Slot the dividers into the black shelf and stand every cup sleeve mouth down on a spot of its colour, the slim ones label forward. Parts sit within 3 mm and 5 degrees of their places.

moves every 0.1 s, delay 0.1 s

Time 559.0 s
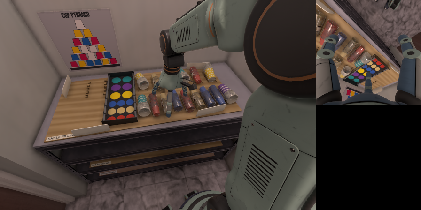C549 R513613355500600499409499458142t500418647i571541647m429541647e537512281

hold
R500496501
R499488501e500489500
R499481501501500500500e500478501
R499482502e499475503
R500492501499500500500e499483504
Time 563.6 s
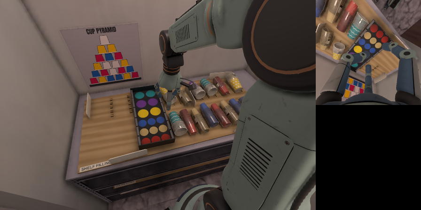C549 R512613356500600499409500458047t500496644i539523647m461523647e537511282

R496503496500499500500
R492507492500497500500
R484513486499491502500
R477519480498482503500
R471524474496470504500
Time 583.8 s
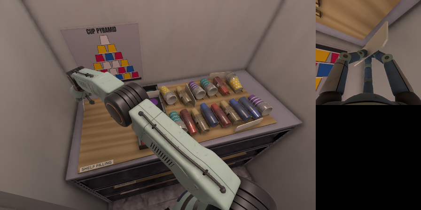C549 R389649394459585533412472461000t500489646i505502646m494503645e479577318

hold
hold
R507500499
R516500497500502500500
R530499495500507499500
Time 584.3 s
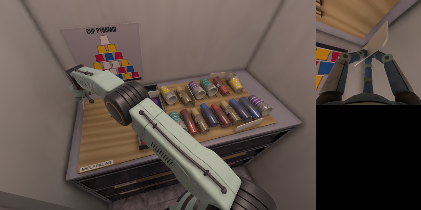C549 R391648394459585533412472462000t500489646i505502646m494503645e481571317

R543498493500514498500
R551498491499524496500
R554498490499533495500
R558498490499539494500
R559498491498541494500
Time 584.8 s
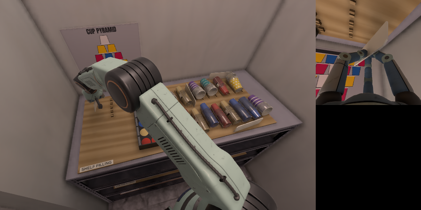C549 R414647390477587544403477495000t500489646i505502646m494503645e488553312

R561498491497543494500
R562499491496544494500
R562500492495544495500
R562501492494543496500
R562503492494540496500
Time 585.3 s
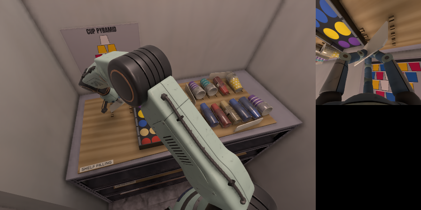C549 R452647385524590537433488573000t500489646i505502646m494503645e494546311

R562505492494538497500
R554508493496527498500
R545511493498516499500
R528514495499507499500
R511515498
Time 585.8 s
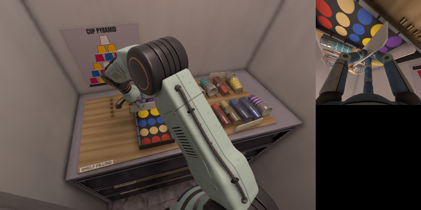C549 R481651380539591514475495597000t500489646i505502646m494503645e502544316

R503514500
R500508501
R500504500
hold
hold
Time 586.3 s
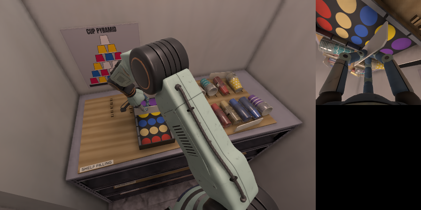C549 R483656380540591514476496597000t500489646i505502646m494503645e501546317

R499502500499501500500
R499505500
R499507500
R499507499
R500507499
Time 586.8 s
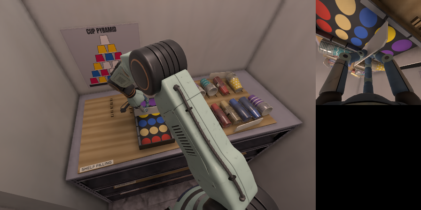C549 R483658380540591512477497597000t500489646i505502646m494503645e500547318

R501506500
R502504501
R502503501
R501504500500500499500
R499506500501500498500
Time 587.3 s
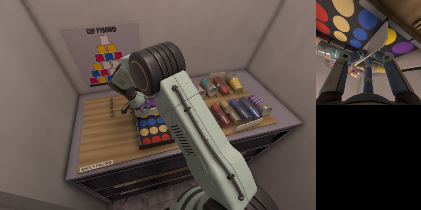C549 R483661380540591512477497597000t500489646i505502646m494503645e500549319

R498508500501499497500
R499510499500500497500
R499510499500500498500
R499509500
R500507500
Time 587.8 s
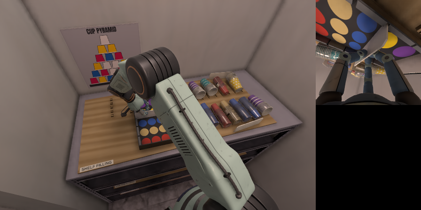C549 R483665379544589513476497597000t500489646i505502646m494503645e497553320

R500505500
hold
hold
Rt500515491i480489485m519490486
R500500500t500505497i493496496m507496496
R500499500t500499500i501500500m499500500
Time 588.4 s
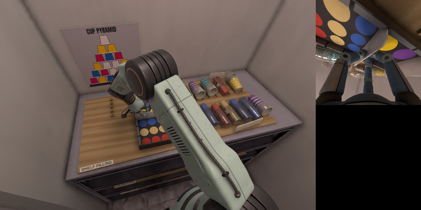C549 R483667379544589513476497597000t500489646i505503646m494503646e497554321

Rt500497500i503501500m498501500
R500495500t500496500i504502500m496502500
R501489500t500490500i511506500m491505500
R503479500i510506500m491506500
R509472499t500497500m493505501
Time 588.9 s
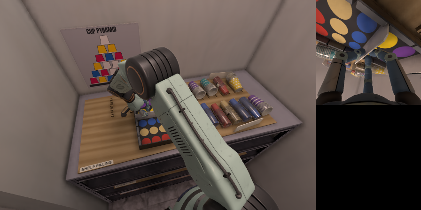C549 R483662379544589513476497597019t500479646i514508646m486507646e498551319

R526472496499500501500
R544476494499500502500
R556481493499499503500
R561486491498499505500
R563489491497499506500
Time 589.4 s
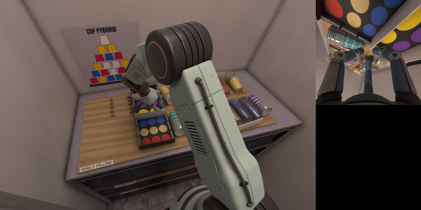C549 R507650376539591512475498597024t500480646i517510646m483510647e515533313

R563492491497498506500
R564494491497498507500
R565495491497499507500
R564496491497499507500
R564496491497499507500
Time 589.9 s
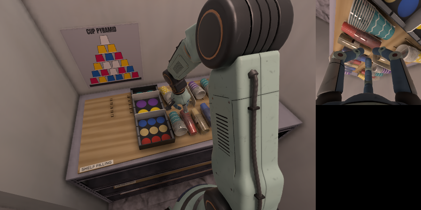C549 R538647372527596509473499596024t500480646i517510646m483510647e532524308

R564496491497498506500
R564496491497498506500
R564497491497498507500
R564497492497498507500
R565498491497498506500
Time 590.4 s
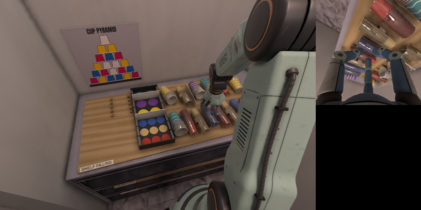C549 R577645366511599504470500595024t500480646i517510646m483510647e553521305

R565498491497498506500
R564499491497498505500
R562502492497499504500
R558506492498499503500
R550509493499499502500
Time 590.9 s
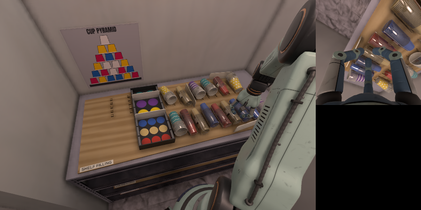C549 R608646362500600500468500595024t500480646i517510646m483510647e568525307

R534513495
R517517498
R505514500
R501509500
hold
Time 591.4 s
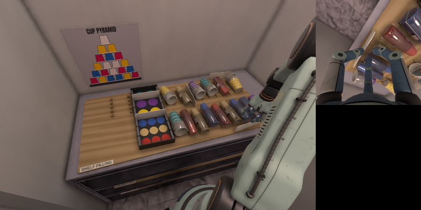C549 R621652360499600499467501594024t500480646i517510646m483510647e579532311

R499501500
hold
hold
R503505502
R507511503
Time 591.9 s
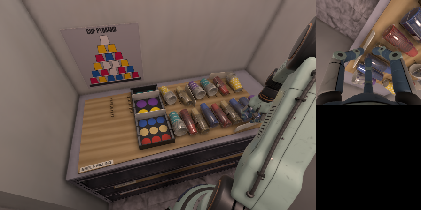C549 R621653360499600499467501594024t500480646i517510646m483510647e579532311

R511520505
R512527506
R508527505
R504523502
R501516500
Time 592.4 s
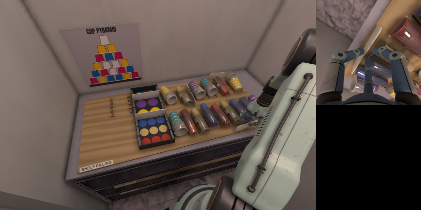C549 R625666363499600499467501594024t500480646i517510646m483510647e585540317

R500510500
hold
R500501500
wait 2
Rt500504500i496498500m504497500
R500500500501500500500
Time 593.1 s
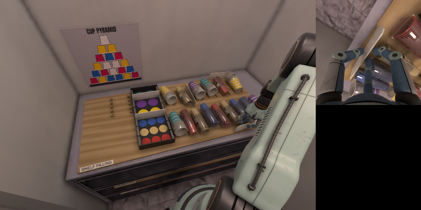C549 R626669363499600499467501594024t500480646i517510646m483510647e586543319

Rt500504500i496498500m505497500
Rt500504500i496498500m505497500
Rt500504500i496498500m505498500
Rt500504500i496497500m505497500
R500501500t500504500i496497500m505497500
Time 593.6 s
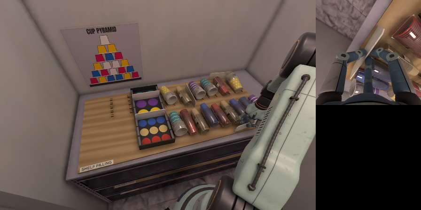C549 R626669363499600500467500594011t500486646i512507647m489506647e587543318

Rt500504500i495497500m505497499
Rt500499500i495497500m501500499
Ri495497500
Rt500508496i491494494m511493494
R500500500t500517491i482489485m520488486
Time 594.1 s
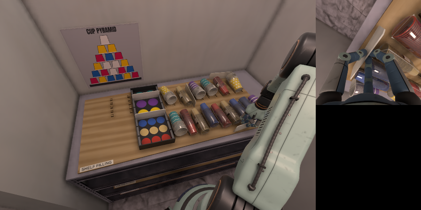C549 R626670363499600500467500594004t500487647i507504648m492505647e587543319

R500496500t500523487i475486478m527484479
R500489500i476486479
R500480500i476486480
R500471499t500520488
R500464499
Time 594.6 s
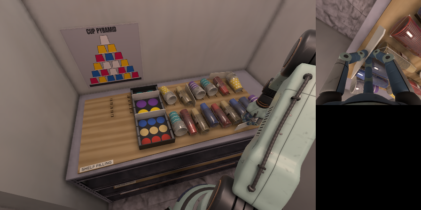C549 R626665363499600500467500594000t500490646i506503646m495503646e585540317

R500462500
R500470500
R500481500
R500492500
hold
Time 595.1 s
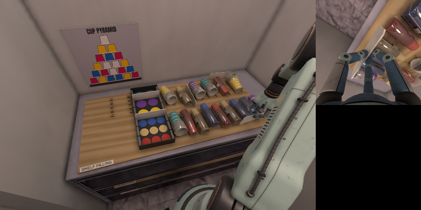C549 R626648363499600500467500594000t500490646i506503646m495503646e581532311

hold
R493500502
R483499504
R469499508
R456500512
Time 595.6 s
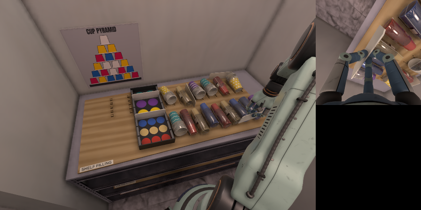C549 R620648364499600500467500594000t500490646i506503646m495503646e576530311

R446500514500501500500
R440499515
R437498516500502501500
R437499516500502501500
R437499516500502501500
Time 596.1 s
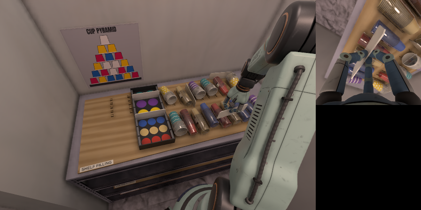C549 R593647371500600500469500595000t500490646i506503646m495503646e564527312

R439499516500502501500
R439499516500502501500
R438499516500502501500
R439499515501502502500
R438499516501502502500
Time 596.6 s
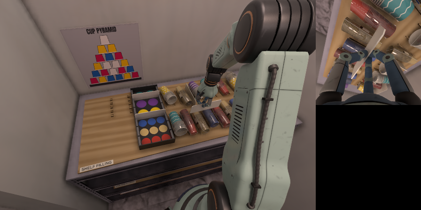C549 R558647380500600499472501596000t500490646i506503646m495503646e549527315

R438499516500502501500
R439500516
R438500516500502501500
R439500516
R438500516501502501500
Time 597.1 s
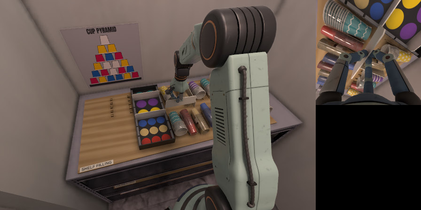C549 R524646388499600499476501597000t500490646i506503646m495503646e535532319

R438502516501502501500
R439504516
R440506516500501501500
R447509514
R459513511
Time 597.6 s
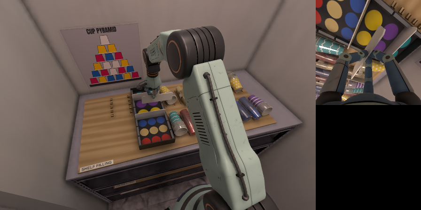C549 R490648397499600499479500598000t500490646i506503646m495503646e519544326

R477515506
R492515503
R499511501
R500507500501500501500
hold
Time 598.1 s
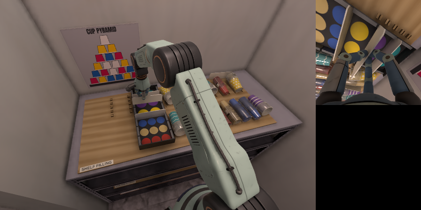C549 R478656400498600500479500598000t500490646i506503646m495503646e512553330

hold
hold
hold
hold
R500503500
R500505500
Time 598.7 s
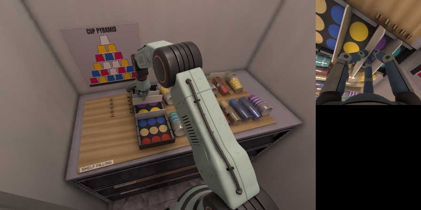C549 R478656400498600500479499598000t500490646i506503646m495503646e512553330

R500507500500501499500
R500508500
R500507500500500500500
R501505501
R502504501
